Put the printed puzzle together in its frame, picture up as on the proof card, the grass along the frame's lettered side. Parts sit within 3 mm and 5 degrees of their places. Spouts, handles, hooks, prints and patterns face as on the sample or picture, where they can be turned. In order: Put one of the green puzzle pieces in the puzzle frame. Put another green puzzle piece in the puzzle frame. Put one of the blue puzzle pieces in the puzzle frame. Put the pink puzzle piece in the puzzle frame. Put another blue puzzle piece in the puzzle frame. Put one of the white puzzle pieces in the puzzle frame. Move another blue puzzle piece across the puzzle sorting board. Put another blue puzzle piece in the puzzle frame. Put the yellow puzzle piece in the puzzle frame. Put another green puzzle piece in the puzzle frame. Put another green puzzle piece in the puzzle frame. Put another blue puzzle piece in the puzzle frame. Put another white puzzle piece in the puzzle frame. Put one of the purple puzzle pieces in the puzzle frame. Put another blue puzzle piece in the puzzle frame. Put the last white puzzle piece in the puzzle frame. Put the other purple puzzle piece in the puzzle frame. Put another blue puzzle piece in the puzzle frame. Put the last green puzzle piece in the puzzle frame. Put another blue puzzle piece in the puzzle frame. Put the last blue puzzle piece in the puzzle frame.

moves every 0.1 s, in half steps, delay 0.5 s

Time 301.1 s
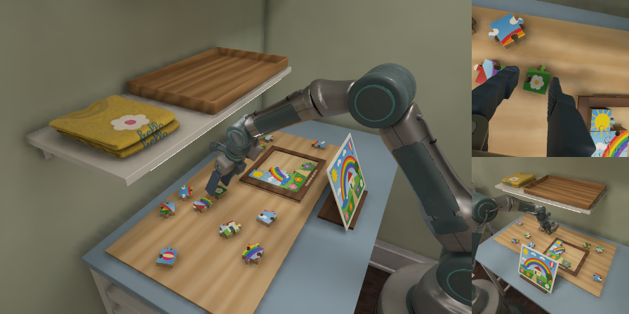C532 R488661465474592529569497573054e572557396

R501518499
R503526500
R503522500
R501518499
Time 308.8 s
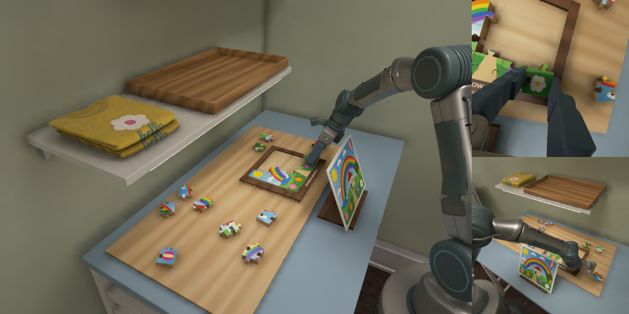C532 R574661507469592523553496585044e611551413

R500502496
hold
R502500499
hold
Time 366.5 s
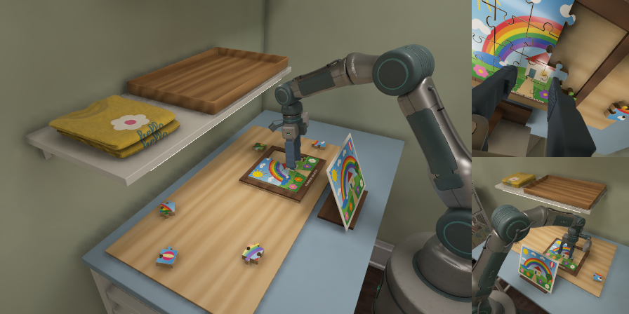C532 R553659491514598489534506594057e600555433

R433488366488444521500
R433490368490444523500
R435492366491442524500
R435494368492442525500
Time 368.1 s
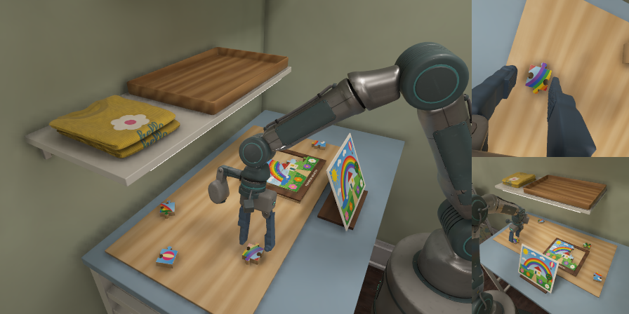C532 R505660397487596474410500545057e592547396

R504498503
hold
R504498503
hold
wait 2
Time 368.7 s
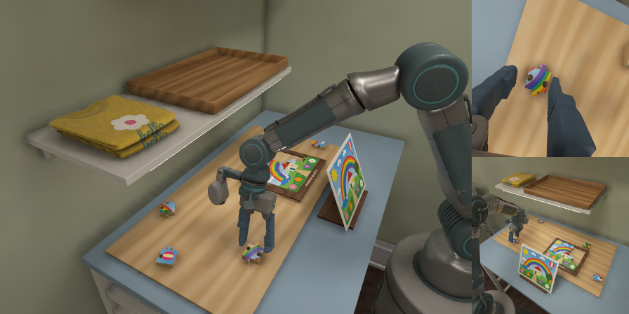C532 R505660397487596474411500545057e592547397

R502508499
R502518499
R502524499
R503522501
R503518501
R502512499
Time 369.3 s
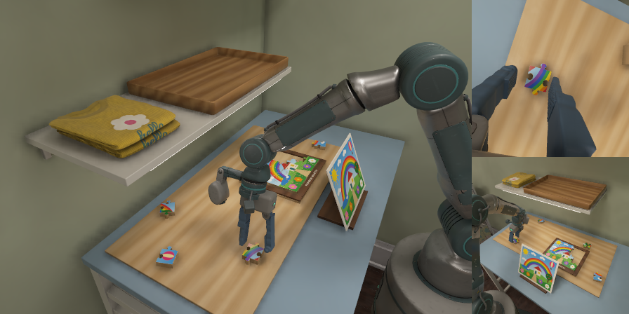C532 R505661397486596474411500545057e591548397

R502504499
hold
hold
R503496501501500502460
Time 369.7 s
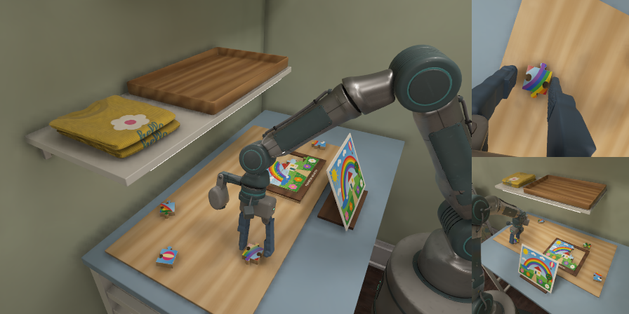C532 R505666397487596474411500545057e589549397

R502496499501500502460
R502498499500500500460
R502498499500500500460
R503496501500500500490
R503490501500500500490
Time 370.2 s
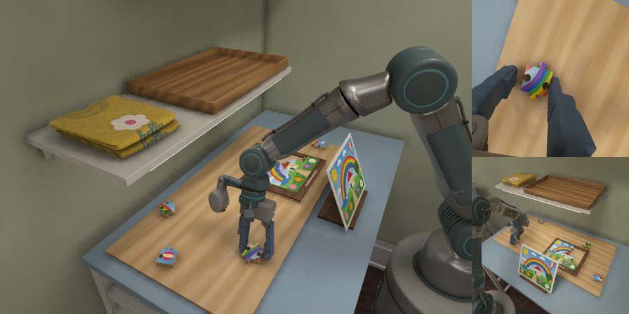C532 R505667397487596474411500545057e588549397

R504480500500500500490
R504468500
R504460504
R512462530
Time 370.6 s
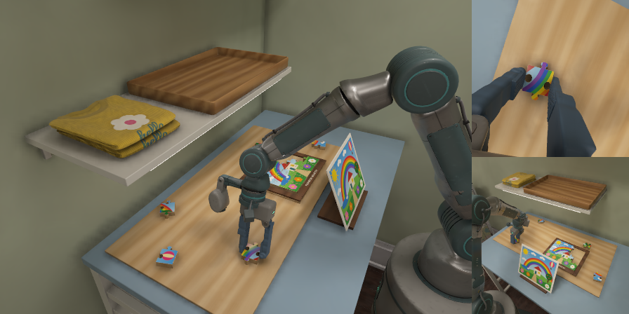C532 R505667397486596474411499545044e589549397

R522468563498502501500
R536476598
R546478622497504504500
R552484633496504506500
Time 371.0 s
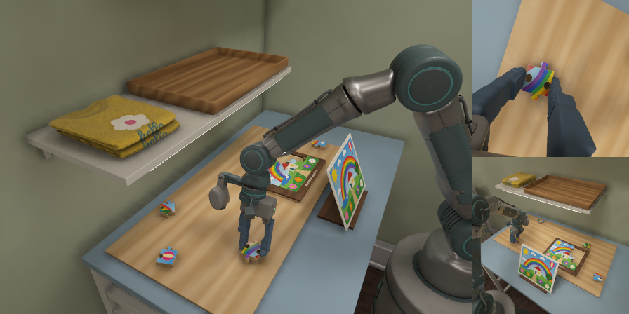C532 R505662397486596474411499545044e591548397

R553488633497504506500
R550492634497504504500
R550496634497504504500
R552500635496504505500
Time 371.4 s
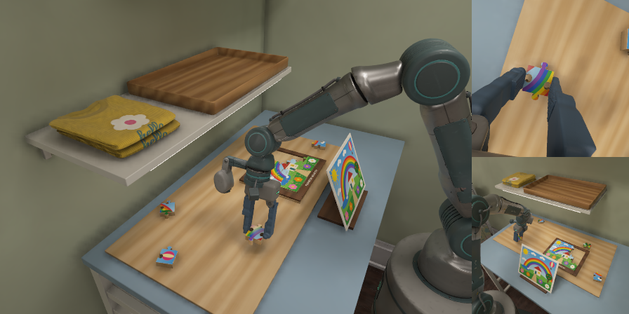C532 R511657416484595473411499546044e597546403

R551500636497504504500
R549502635499504503500
R546504635
R545508637502504499500
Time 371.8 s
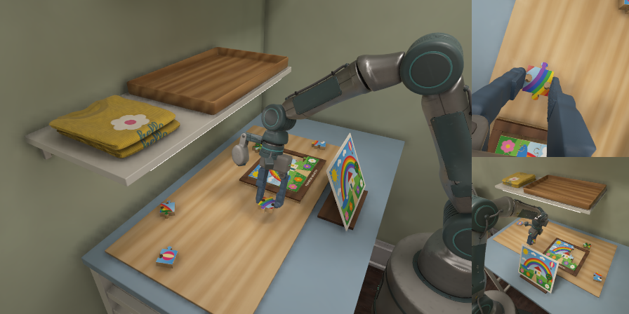C532 R522655443480593470413497549044e601547415

R541510638502504496500
R539510635505504493500
R532508625508502490500
R520506591510502489500
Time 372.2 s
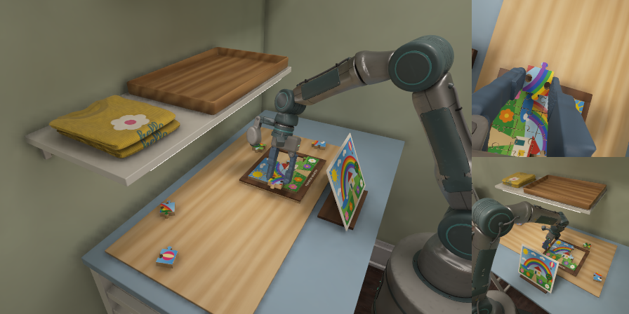C532 R531656468477592468414496551044e603552429

R507504554511500491500
R499502522
R498500504503500498500
hold
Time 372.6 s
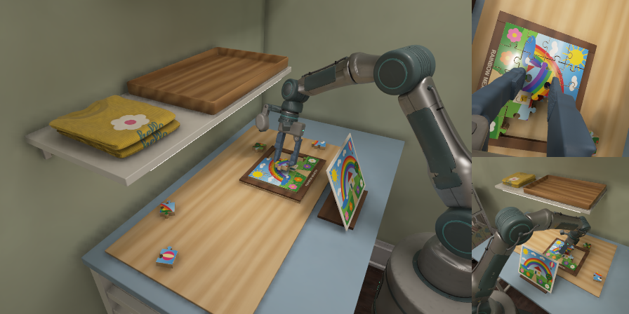C532 R540658500480594471415498553044e602562444

R501498497
hold
hold
R500496496
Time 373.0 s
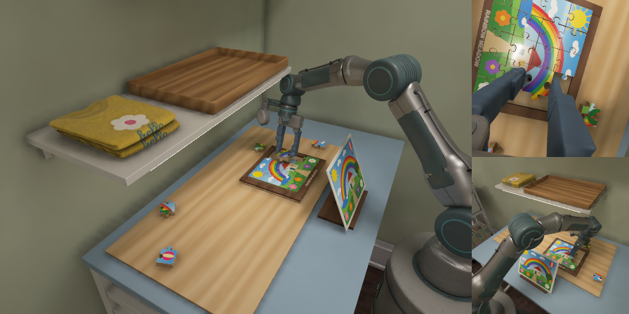C532 R541659507484595475415499553044e600566448

hold
R500498496
hold
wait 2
R502504499
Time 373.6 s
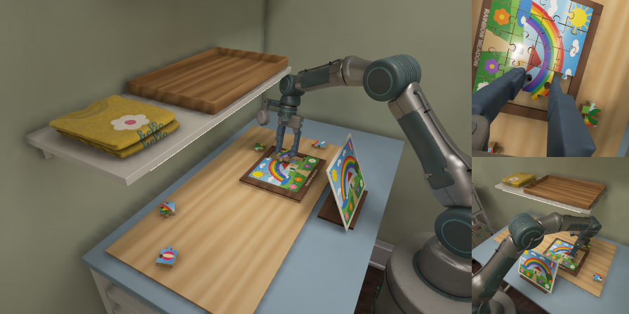C532 R541659507484596475415500553044e600566447

R502512499502502499500
R500512500
R500506500
R499500498
hold
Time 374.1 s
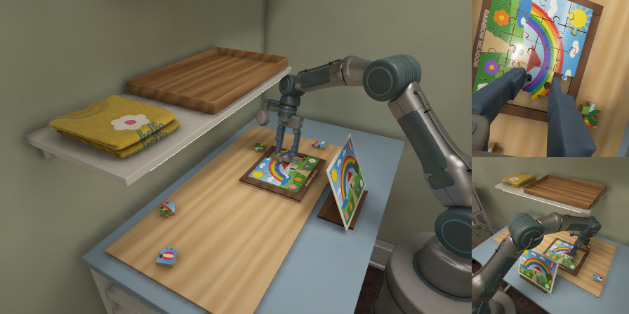C532 R541659507484596475415500553044e600566448

R500498496
hold
R502498496
R503498498
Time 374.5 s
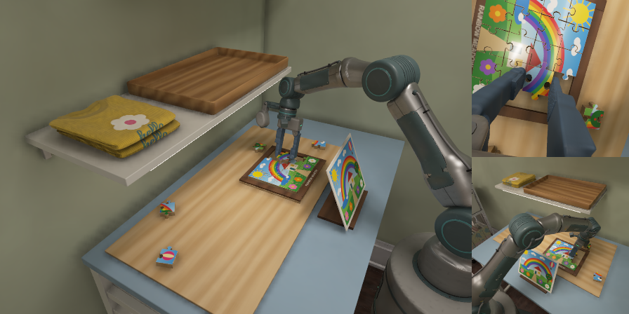C532 R541662507484596476416500554044e600566448

R503498501
hold
R498498501
R496498498
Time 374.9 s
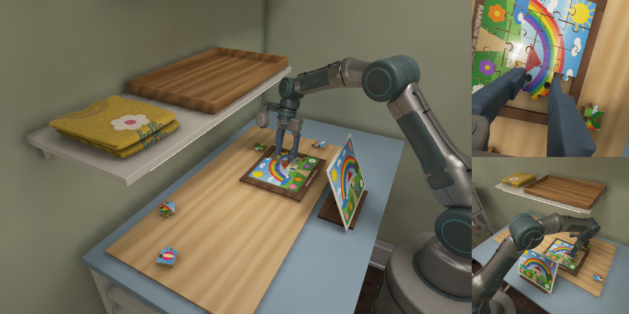C532 R541662507484596476416500554044e600566448

R498502497
R501504494
hold
R501500497
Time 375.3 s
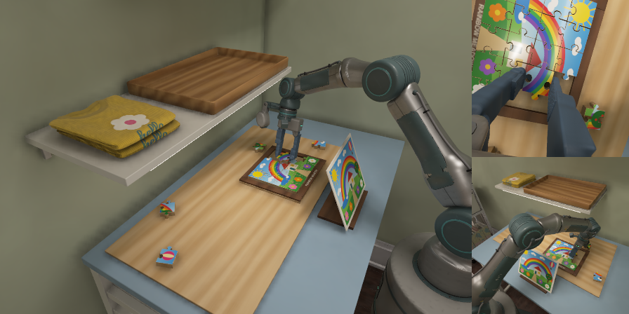C532 R541662507484596476416500554044e600566448

R501498497500498500500
hold
R502496499500500500500
hold
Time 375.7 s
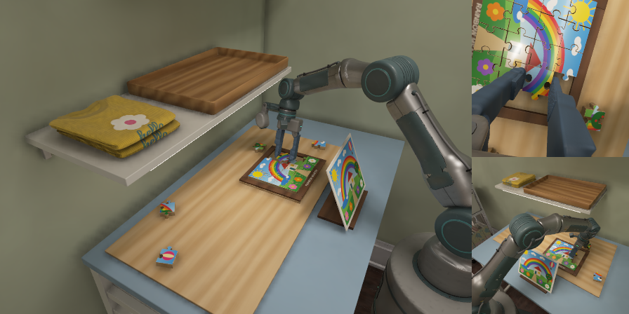C532 R541663507484596476416500554044e600566448

hold
R501498497500500500513
hold
hold
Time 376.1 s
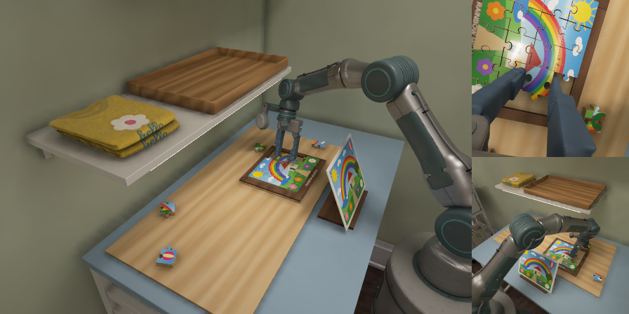C532 R541663507484596476415500553044e600567448

hold
R499490498
R499478498
R508476502504490502500
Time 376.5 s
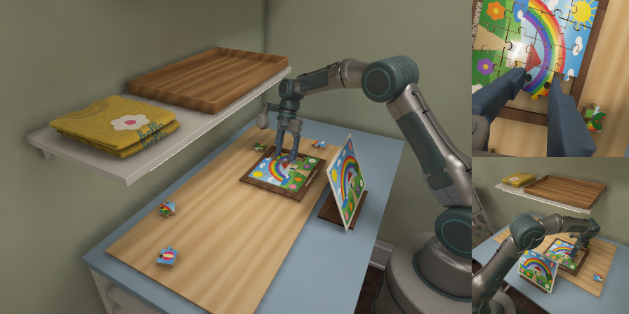C532 R541663507484596476415500553046e600567448

R526484512505472504500
R546492524509448507500
R564494533514428506500
R575492536517416505500
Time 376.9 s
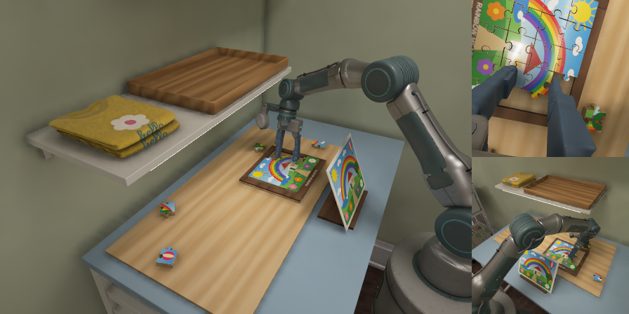C532 R541662507484596475415500553057e600566448

R579488537516412501500
R576490538514412499500
R574490537510410497500
R577492538509410496500
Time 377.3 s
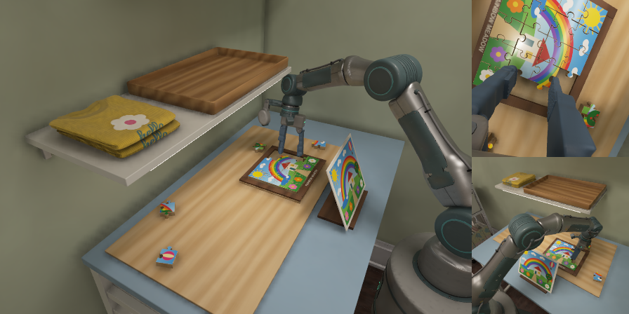C532 R547659510487596477405495529057e603565449

R577496538507410494500
R576500537504412491500
R571508536501414490500
R558512528500428490500
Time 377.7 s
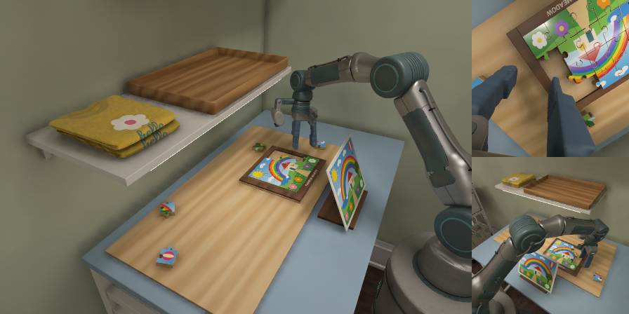C532 R565658519500599484409494459057e607564450

R542514518501450493500
R520510507500474496500
R509504501
R501500498499498498500
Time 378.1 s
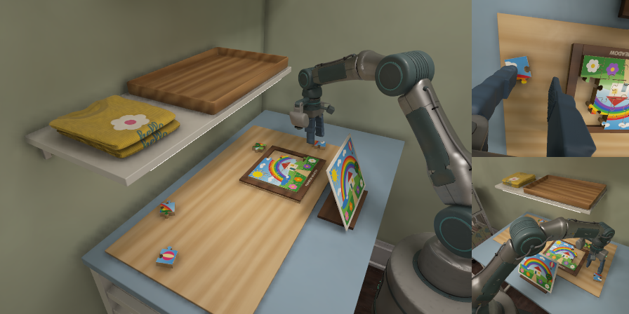C532 R581658528513599491451499413057e610564452

hold
hold
hold
R499508498
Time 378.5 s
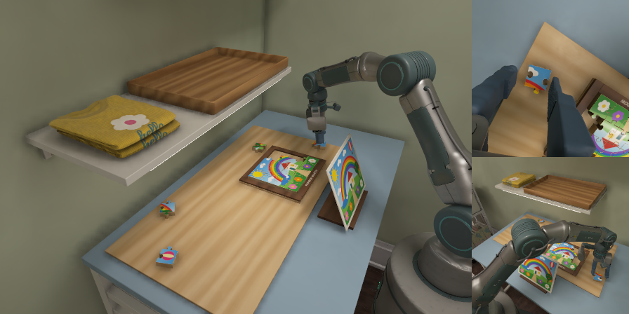C532 R586661531518598494473500404057e611565452

R499518498
R499526498
R499524498
R501518498
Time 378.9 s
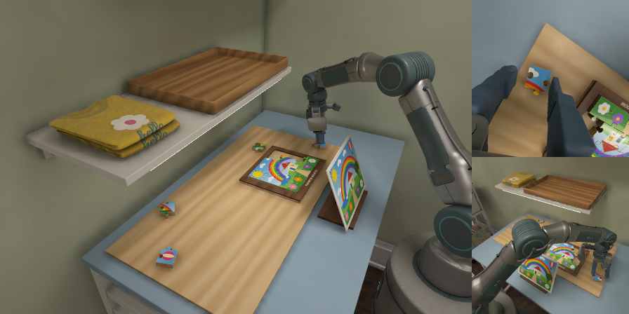C532 R586661531519598494473500404057e611565452

R501510498
hold
hold
hold
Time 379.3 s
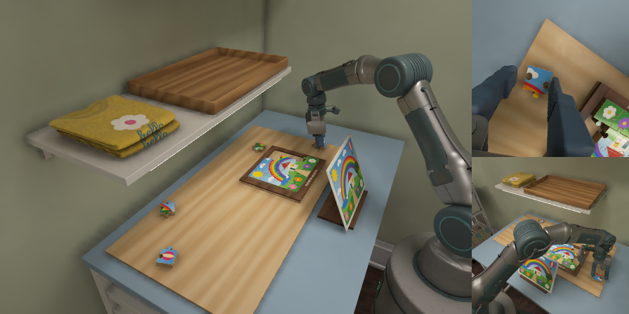C532 R586667531519598494473499404057e610567454

R499498496502500499460
R499498496502500499460
R499496498500500500460
hold
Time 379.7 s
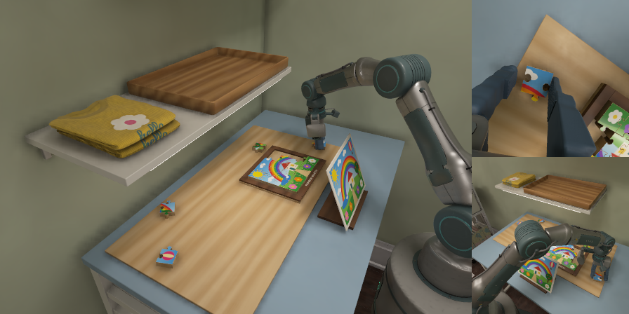C532 R586668531519598494473499404057e610567454

hold
hold
R499498496500500500460
R499498496500500500490
R501492498500500500490
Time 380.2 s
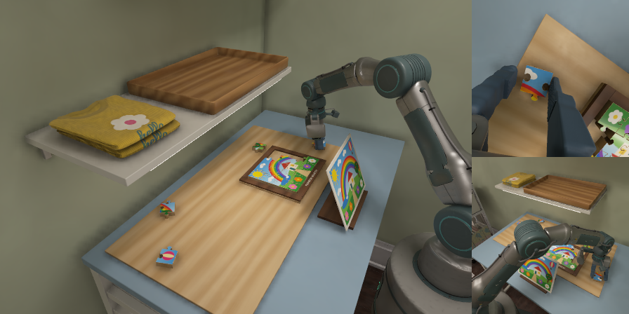C532 R586668531519598494473500404057e610567454

R501484498500500500490
R501472498
R499464498
R495462497502510501500
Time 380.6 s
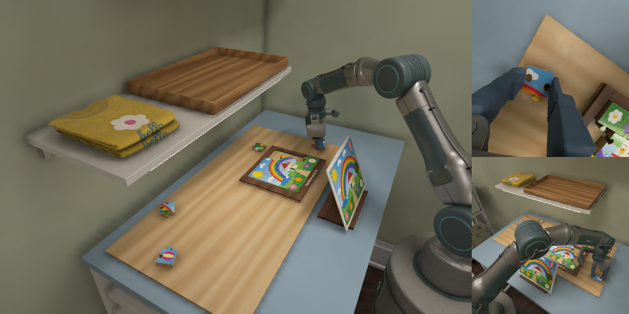C532 R586668531519598494473500404044e610567454

R488470493507528502500
R478478488511548503500
R469482486515566505500
R463482485517576507500
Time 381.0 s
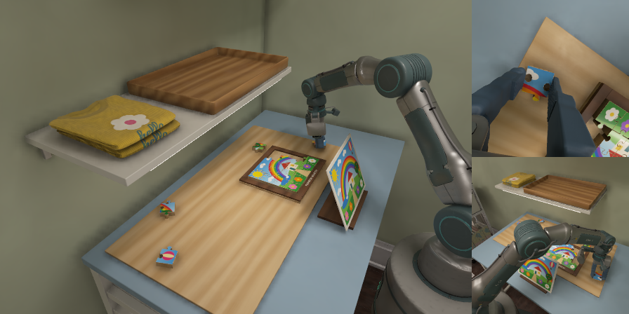C532 R586663531519598494473500404044e610566453

R463484484516578509500
R463486483514578509500
R463490482514580509500
R462492482511580509500
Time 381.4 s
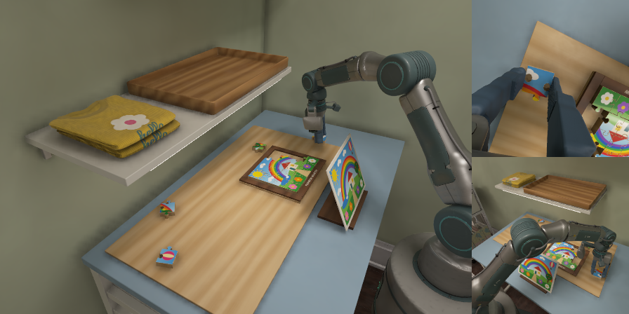C532 R582659529515599496444505417044e610563450

R461492484509580508500
R463492484508580510500
R462492482509580511500
R463494481506580512500
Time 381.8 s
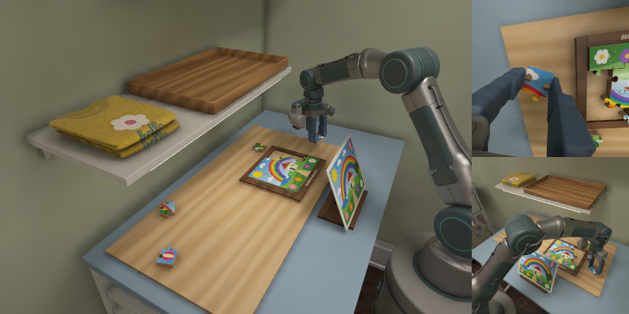C532 R574656526508600500408507461044e610560446

R464496482504582513500
R463498485503582514500
R462498483502580513500
R461500484501580512500
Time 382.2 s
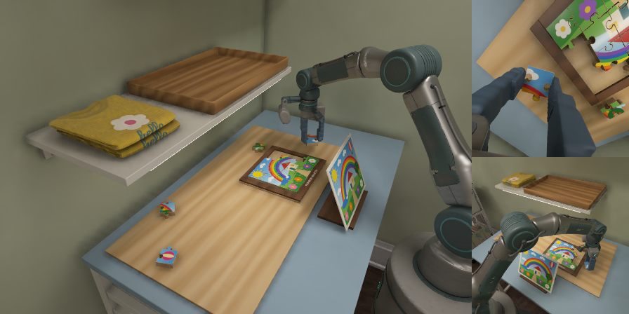C532 R566655523502600503402502518044e609558443

R462500484500580514500
R462500483499580514500
R462502486497578514500
R461502485494578515500
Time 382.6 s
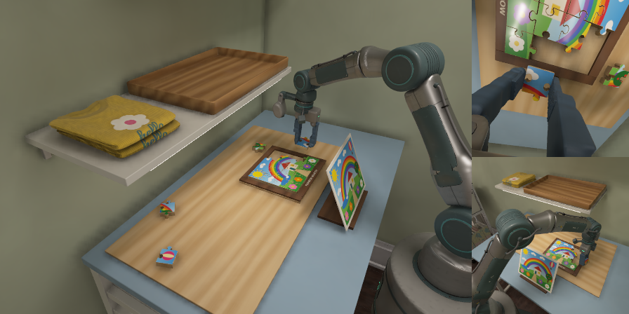C532 R559655520496600506428493569044e608557440

R460504487494580517500
R461504487493578515500
R461506488493576514500
R465508491492562512500
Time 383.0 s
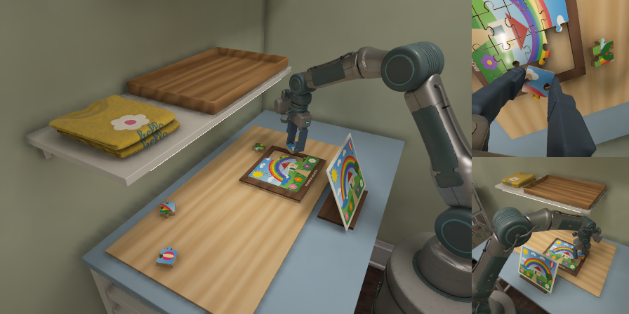C532 R552656518491599509472489595044e606556438

R476508494494542508500
R488504497495522504500
hold
R499498498500502500500
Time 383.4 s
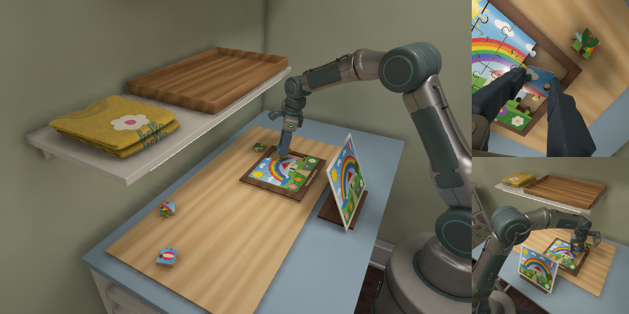C532 R543657515485598511528494596044e603556437

hold
hold
R502506499501498502500
R502512499501496502500
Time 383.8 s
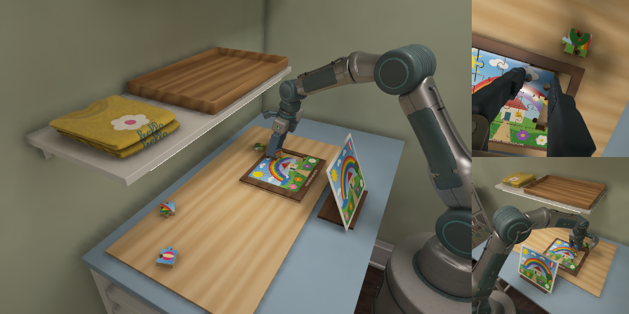C532 R538659515483598511553500585044e602557438

R502512496
R501506495
R502502496
R503498501
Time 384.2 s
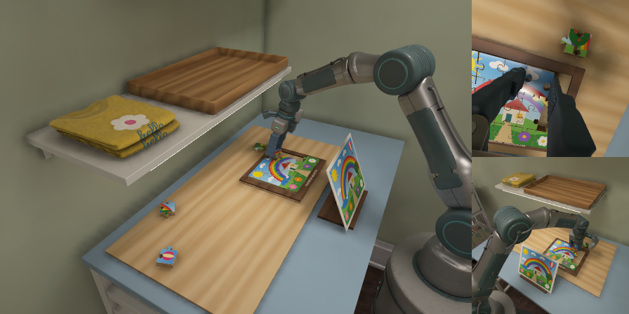C532 R538660515483598511553499585044e602557438

R501498502
R498498501
hold
R498498497
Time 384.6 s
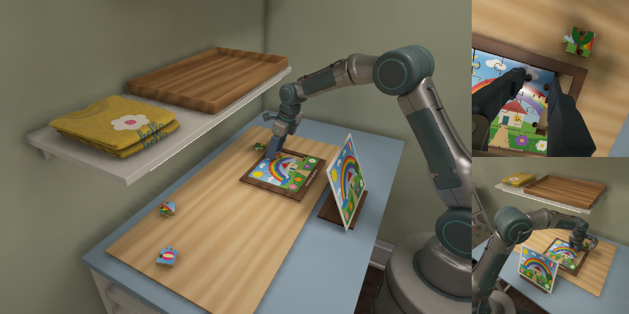C532 R539662514483598511552499586044e601558438

R500498496
R501498495
R504498495
R503498498
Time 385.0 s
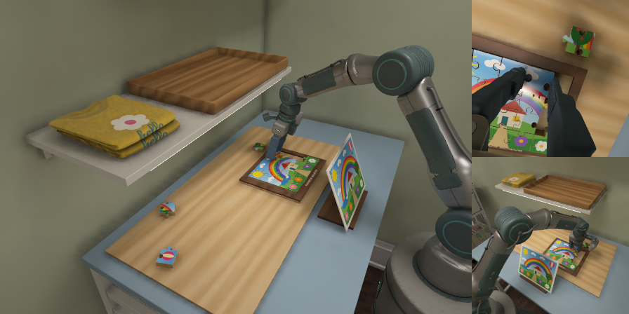C532 R538662515483598511552499586044e601558438

R503500501
R500504500
hold
hold
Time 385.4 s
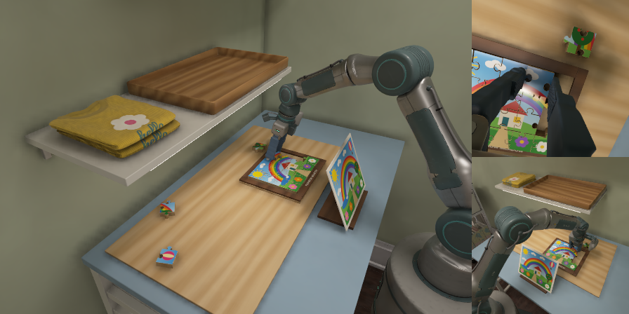C532 R538662514483598511552499586044e601558438

hold
R501496497500500500524
hold
hold
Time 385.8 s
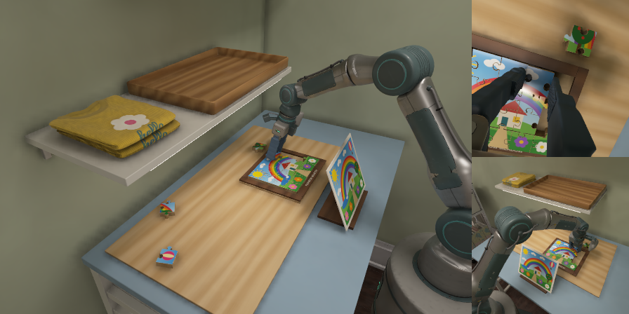C532 R539663514483598511552499586044e601558438

hold
hold
R502486499
R500476504
